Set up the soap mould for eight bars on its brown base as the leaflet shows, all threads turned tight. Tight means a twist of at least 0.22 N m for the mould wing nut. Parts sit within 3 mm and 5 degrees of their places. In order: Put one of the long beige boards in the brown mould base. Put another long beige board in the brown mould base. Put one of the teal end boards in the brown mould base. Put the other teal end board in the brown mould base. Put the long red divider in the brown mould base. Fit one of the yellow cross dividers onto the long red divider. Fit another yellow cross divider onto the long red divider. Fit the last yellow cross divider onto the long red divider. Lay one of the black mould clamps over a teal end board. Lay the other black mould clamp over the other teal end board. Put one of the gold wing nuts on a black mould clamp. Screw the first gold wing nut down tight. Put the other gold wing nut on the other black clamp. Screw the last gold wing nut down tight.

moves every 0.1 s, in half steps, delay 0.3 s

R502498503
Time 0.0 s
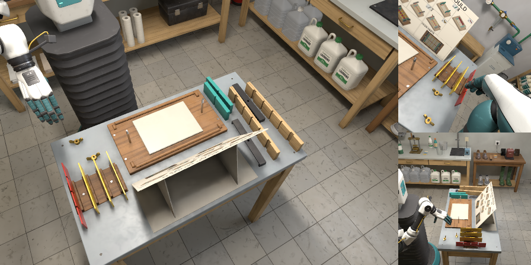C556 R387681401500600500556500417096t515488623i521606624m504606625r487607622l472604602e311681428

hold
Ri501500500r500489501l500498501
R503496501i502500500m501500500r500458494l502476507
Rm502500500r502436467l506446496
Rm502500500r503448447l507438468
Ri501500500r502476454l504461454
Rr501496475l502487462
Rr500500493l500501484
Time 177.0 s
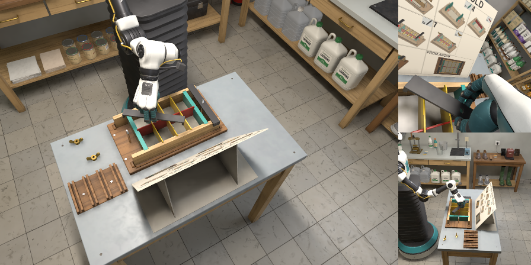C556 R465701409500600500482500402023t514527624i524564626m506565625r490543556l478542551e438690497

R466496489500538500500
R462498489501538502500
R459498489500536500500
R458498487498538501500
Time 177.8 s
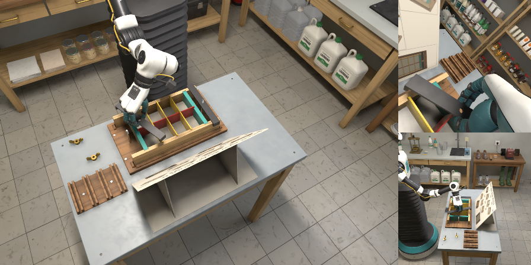C556 R451703405500600500434500425023t515526625i524564626m506565625r490543556l478542551e437686492

R467528491501528502500
R480522497501516502500
R493504499500506500500
Rt502519495m500494498
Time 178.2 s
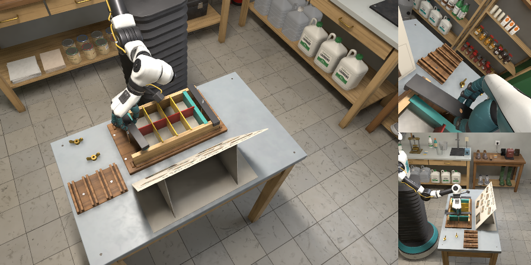C556 R443705401500600500417500444023t515526625i524564626m506565625r490543556l478542551e436682487

hold
R500494504
R499498503497500499500
R499502503494502497500
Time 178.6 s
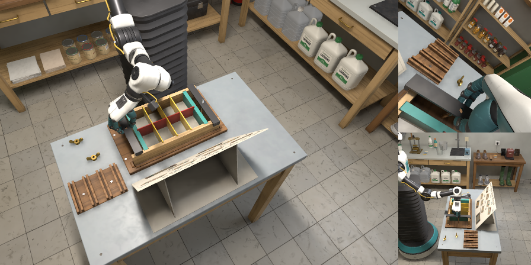C556 R440708400499600501413500450023t515526625i524564626m506565625r490543556l478542551e435681486

R499506503494502497500
R499508503
R499508503
R501506502
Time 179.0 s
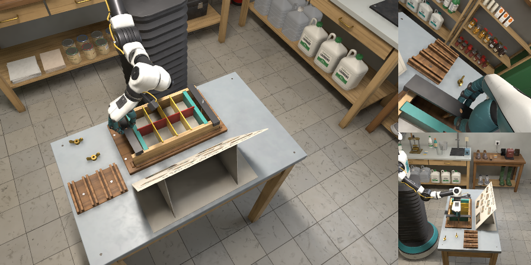C556 R440709400500600499413500451023t514526625i524564626m506565625r490543556l478542551e434682486

R502504503
hold
hold
hold
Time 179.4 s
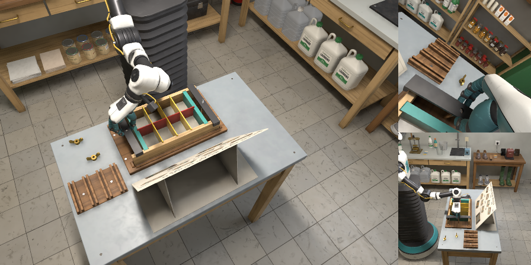C556 R440712400501600498413500451023t514526625i524564626m506565625r490543556l478542551e434683487

R499494503
hold
R497494502
hold
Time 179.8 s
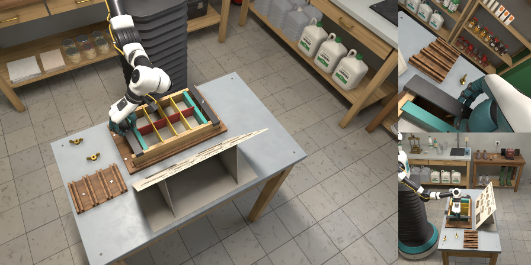C556 R440713400501600498413500451023t514526625i524564626m506565625r490543556l478542551e434683487

hold
hold
R499500503
R499506503
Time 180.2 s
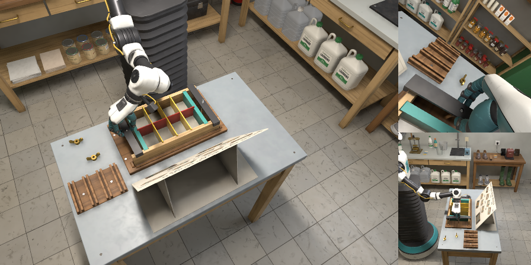C556 R440713400501600498413500451023t514526625i524564626m506565625r490543556l478542551e434683487

R500512504
R500510504
R499510503
R501506502
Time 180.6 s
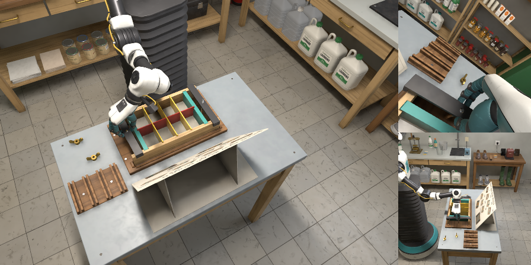C556 R440714400501600498413500451023t514526625i524564626m506565625r490543556l478542551e433683487

R500506504
hold
hold
R499496503
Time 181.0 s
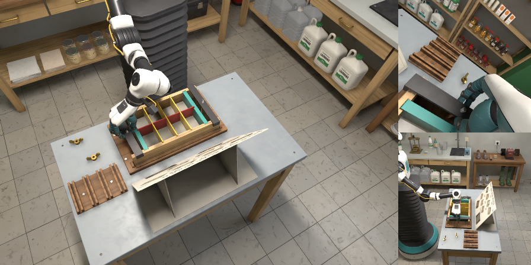C556 R440716400501600497413500451023t514526625i524563626m506565625r490543556l478542551e433684488

R499486503
R499478503
R500472504
R500476504
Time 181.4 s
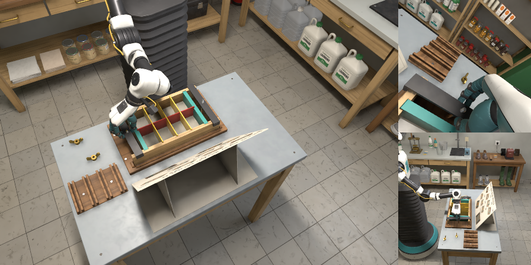C556 R440716400501600498413500451023t514526625i524563626m506565625r490543556l478542551e433684488

hold
hold
hold
R501502502501502502500
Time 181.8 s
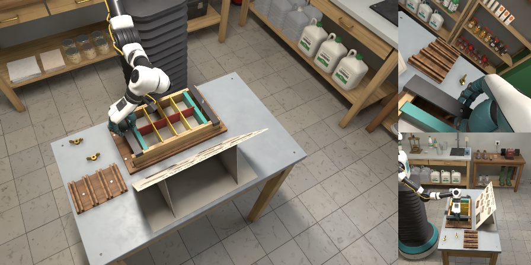C556 R440712400501600498413500451023t514526625i524563626m506565625r490543556l478542551e434683487

R501508502502504503500
R501510502502506503500
R501510502
R499510503499502503500
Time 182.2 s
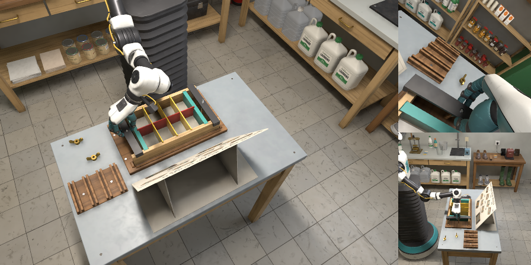C556 R440713400500600498412499452023t514526625i524563626m506565625r490543556l478542551e434683487

R499508503
Ri499490497
R499506503
R499506503502500499500
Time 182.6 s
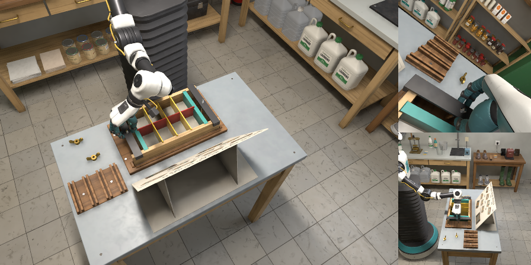C556 R440716400498600498411498454023t514526625i524563626m506564625r490543556l478542551e435682487

hold
hold
R499496503
R499488503
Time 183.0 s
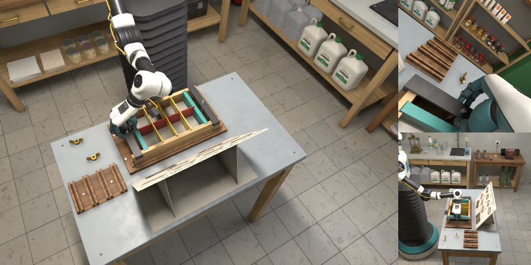C556 R440716400499600499411498454023t514526625i524563626m506564625r490543556l478542551e435682487

R499480503
R499472503
hold
hold
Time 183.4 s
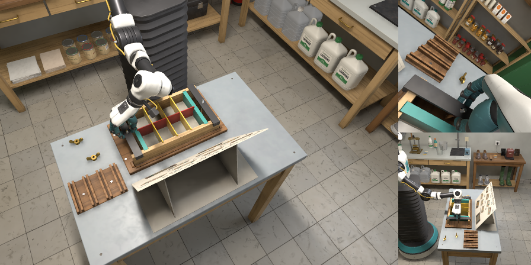C556 R440715400499600500411499454023t514526625i524563626m506565625r490543556l478542551e435682486

hold
R499492503
hold
R499496503
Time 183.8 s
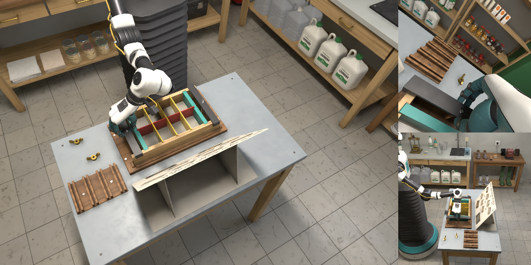C556 R440713400499600499411498454023t514526625i525563626m506565625r490543556l478542551e435681486

R499504503500502500500
R499510503
R499512503
R499512503
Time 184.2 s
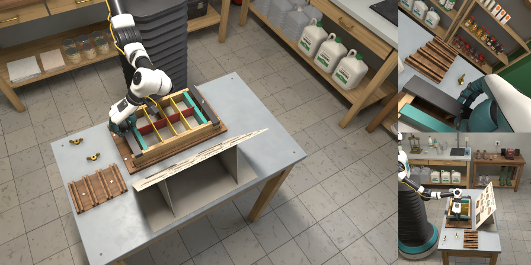C556 R440713400499600499411498454023t514526625i525563626m506565625r490543556l478542551e435681486

R497510504
R497506504
hold
R499506503502500499500
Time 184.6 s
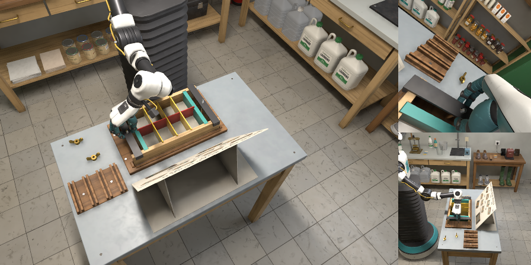C556 R440716400499600499411498455023t514526625i524563626m506564625r490543556l478542551e435682486

hold
Rt504520494i498490497
R497504504
R497496504
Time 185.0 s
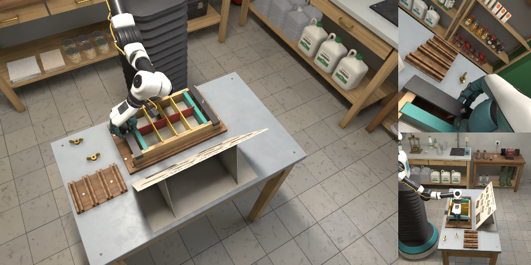C556 R440716400499600499411499455023t514526625i524563626m506564625r490543556l478542551e435681486

R497488504
R499480503
R499474503
R499476503
R497484504
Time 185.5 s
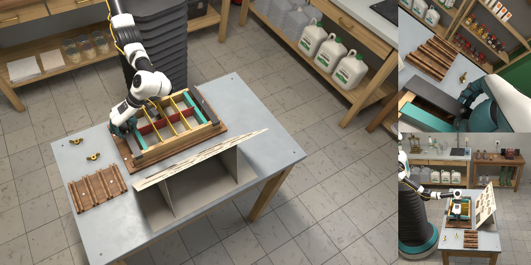C556 R440715400499600500411499455023t515526625i524563626m506564625r490543556l478542551e435681486

hold
hold
hold
R499500503497498499500
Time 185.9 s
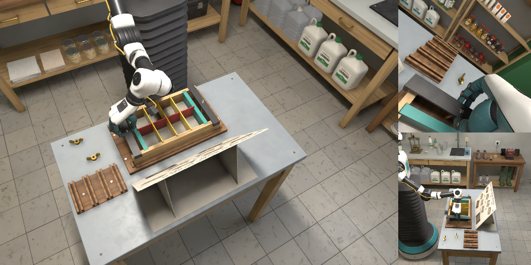C556 R440713400499600500411499455023t515526625i524563626m506564625r490543556l478542551e435681486

R498504505497494499500
R498508505
R499506503
R502502503
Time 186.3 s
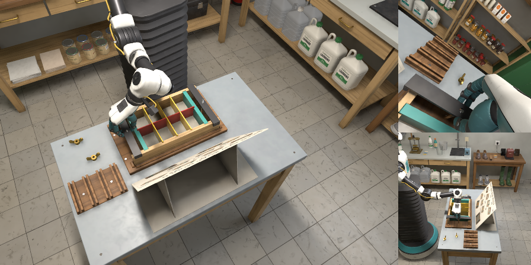C556 R440713400500600499411499454023t515526625i524563626m506564625r490543556l478542551e435681486

hold
R498498505
R497496504
R497496502
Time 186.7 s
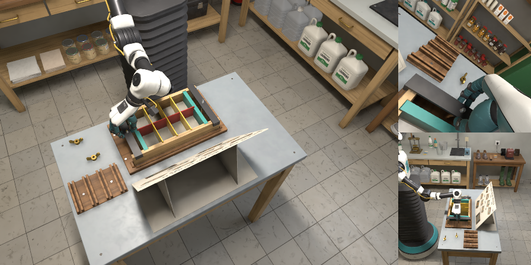C556 R440715400500600499412499452023t515526625i524563626m506564625r490543556l478542551e434683487

R499496498
hold
R502498499
R501500502
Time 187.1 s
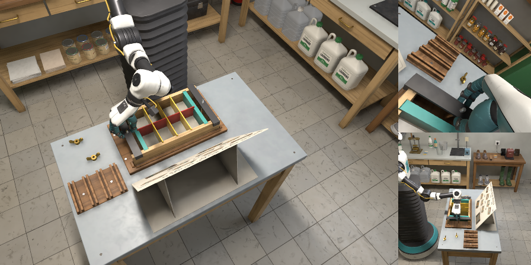C556 R440716400500600499412499452023t515526625i524563626m506564625r490543556l478542551e434683487

R499500503
R497504504
R497506504
hold
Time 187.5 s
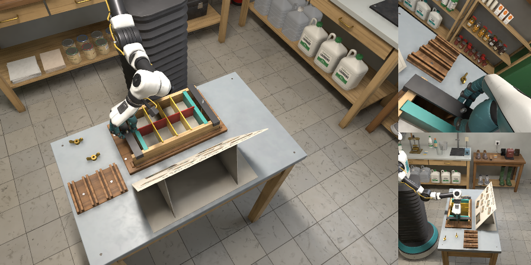C556 R440716400500600499412499452023t515526625i524563626m506564625r490543556l478542551e434682487

hold
R499496503
R500488504
R500488504
R503490505
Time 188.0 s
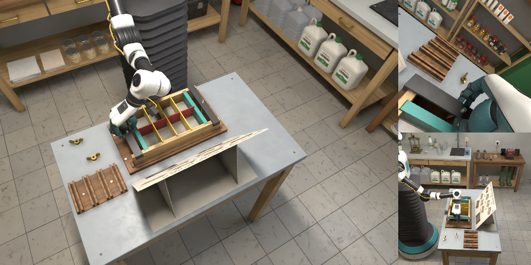C556 R440716400500600498412499452023t515526624i524563626m506564625r490543556l478542551e434683487

hold
R501494506
R500498504
R502500503
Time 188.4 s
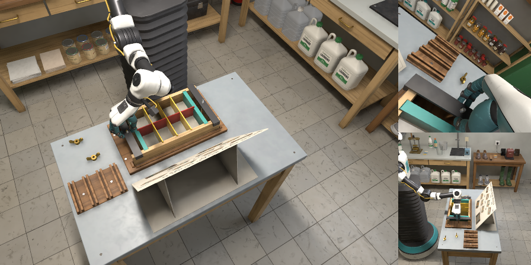C556 R440715400500600499412499452023t515526624i524564626m506564625r490543556l478542551e434683487

R501502502t501519494
R500502504
R500502504
hold
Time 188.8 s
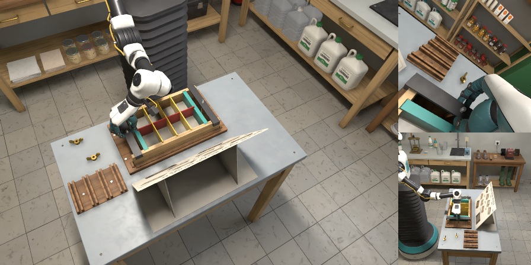C556 R440716400500600499412499453023t515526624i524564626m506565625r490543556l478542551e434683487

hold
Rt502519495m500493497
hold
R499496503
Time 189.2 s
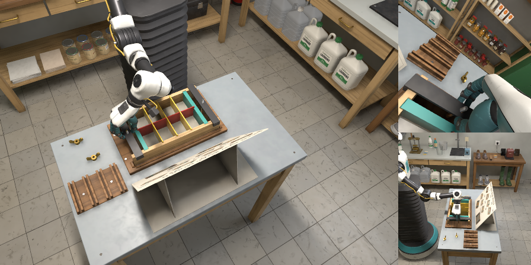C556 R440717400500600499412499452023t515527624i524564626m506565625r490543556l478542551e434683488

R499498503
hold
hold
R501498502t501510498i499494499m500496499
Rt499500500i500499500m500499500
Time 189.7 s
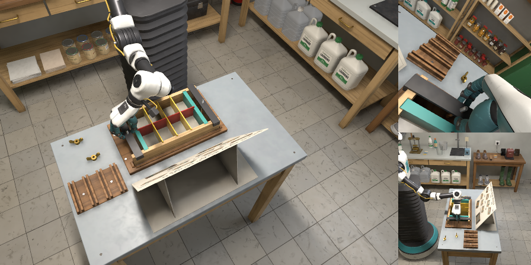C556 R440717400500600499412499452023t515527624i524564626m507565625r490543556l478542551e434683488

Rt500498500i500502500m500502500
Rt500496500i500504500m500505500
Rt500494500i500509499m500507500r500499502l500499501
Ri499507499m500505500r500497503l501498505
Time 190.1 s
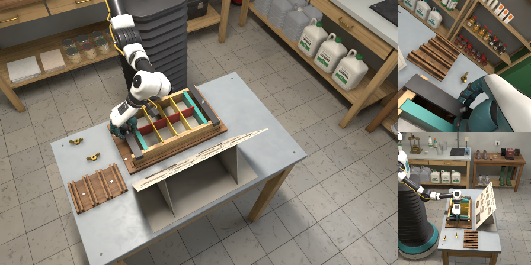C556 R440717400500600499412499453024t515526625i524564626m507565626r490543556l478542551e434683487

Rt501493500i499504499r500499505l500499504
Rt501493500m499500500r500499504l501498504
R503496505t501492500i500499500r500501505l500499504
Rr500499505l501499504
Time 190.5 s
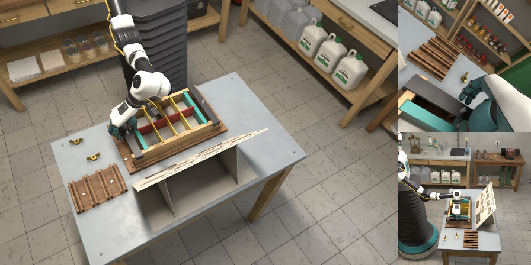C556 R440717400500600499412499453032t515524624i524572625m507572625r490541558l478540553e434683487

R502476503t500492501r500499504
R502444503502498499500t500491501r500499503
R493428504502490499500l500500501
R479438503502476499500t500503500
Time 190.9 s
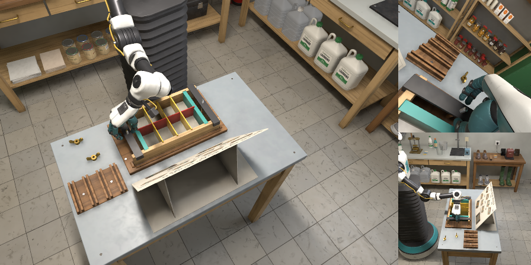C556 R440717400499600499412499453033t516524623i524571625m506571625r490541564l479539558e434683488

R464466502500466500500t500506500
R462492501500464500500
R460510502500462500500
R460516502500462500500t500502500
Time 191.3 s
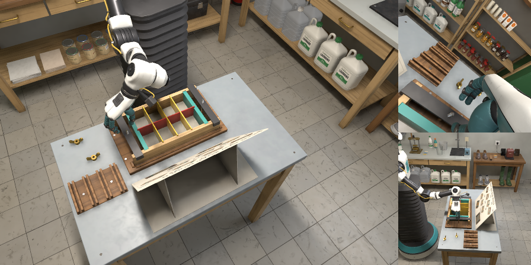C556 R438706400500600500418500443039t515517624i524571625m506571625r490540566l479539559e432683486

R455516502500460500500
R451518502500460500500
R442520503500460500500
R436524504500462500500
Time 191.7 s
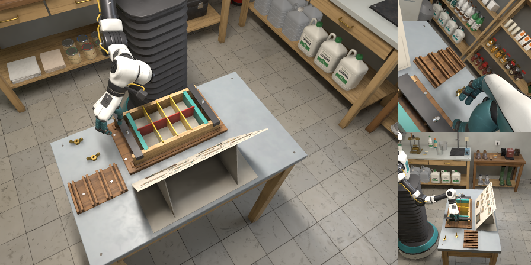C556 R429708400500600500436500423035t515522624i524571625m506571625r490540566l479539559e419688489

R427526505499462498500
R421528506499462498500
R414528507499460498500
R412530506500460500500
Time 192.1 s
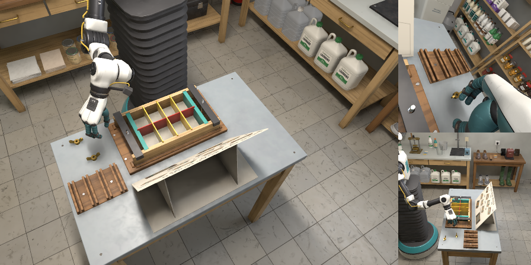C556 R417713400500600500459500409034t515522624i524571625m506571625r490540566l479539559e399691492

R409532505500462500500
R411532504499464498500
R431524504499472498500
R467508503
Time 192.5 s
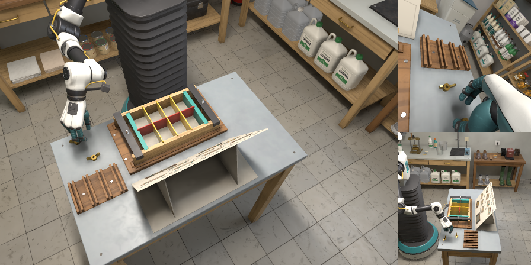C556 R400720401500600500486500401034t515522624i524571625m506571625r490540566l479539559e370682497

hold
hold
R500498500
hold
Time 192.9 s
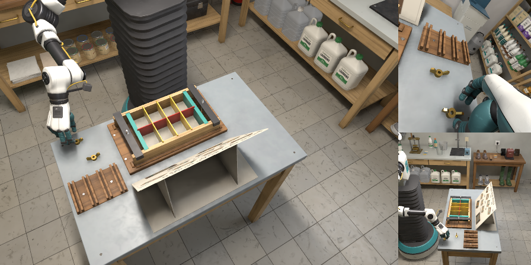C556 R388725401500600500502500400034t515522624i524571625m506571625r490540566l479539559e354667500

hold
R501518502
R504538503498502501500
R505546504
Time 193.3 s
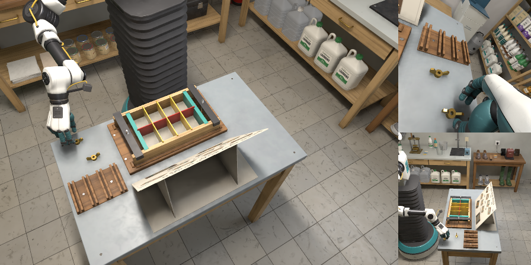C556 R388725401500600500502500400034t515522624i524571625m506571625r490540566l479539559e354667500

R504538503
R501522502
hold
hold
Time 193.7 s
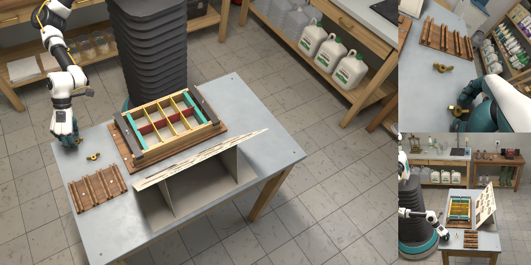C556 R388732401500600500501500400034t515522624i524571625m506571625r490540566l479539559e358674501

hold
Rt500504500i500495500m500495500
hold
Rt500504500i500495500m500495500
Rt500504500i500495500m500495500
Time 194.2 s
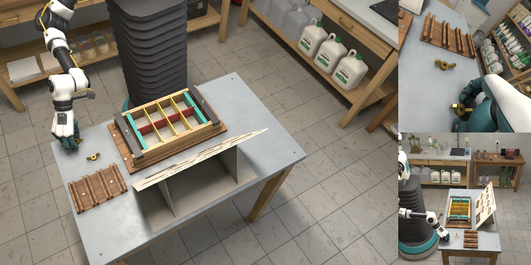C556 R388734401500600499501499400034t515522624i524571625m506571625r490540566l479539559e360677502

Rt499504500i500495500m500495500
Rt499504500i500495500m500495500
Rt500504500i500495500m500494500
Rt500504500i500495500m500494500
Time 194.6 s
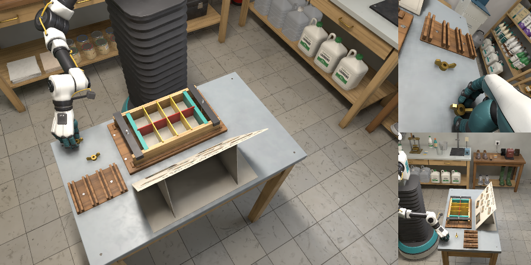C556 R388734401500600499501499400022t516527624i524565625m506565626r490540566l479539559e360677502

Rt500499500i500500499m500494500
Rt500503499i500498499m500498499
Rt501509498i499496499m500497498r500500498l500500499
Rt501513496i499494499m500497497r500500497l501500497
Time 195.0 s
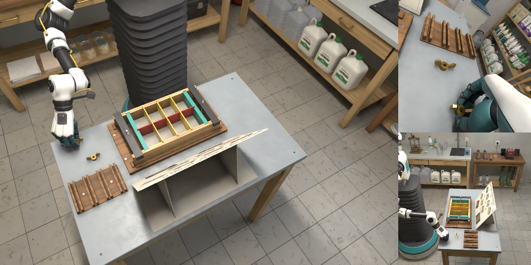C556 R388734401500600499501499400015t515530625i524560626m506559626r490540566l479539559e360677502

R509484500500498500500t501510497i499496499m500497498
R519460494500492500500t501511497i499495498m500496498r500500497l501501497
R537442484500484500500t501510498m500495498r500500497l501501497
R555438476500474500500
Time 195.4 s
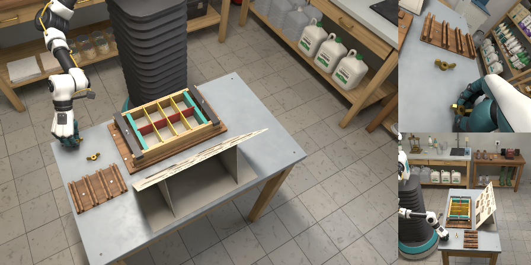C556 R388734401500600499501499400013t515531624i524560626m506558625r490540564l479539558e360677502

R571444471502468499500r500500497l500500498
R578448472500464500500r500500497l500500498
R582450479500462500500
R585452489500462500500
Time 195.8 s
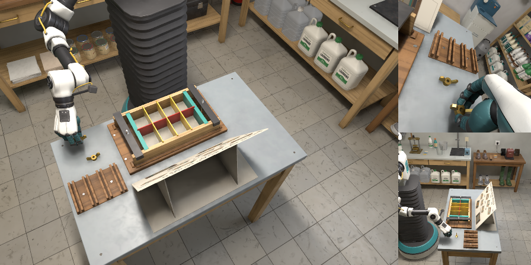C556 R397724398500600500514500401013t515531624i524560625m507558625r490540561l479540554e361675498

R588452501500464500500t500510497r499501498l500501499
R590454513500464500500
R592454521500464500500
R593454526500464500500r500501499l500501499
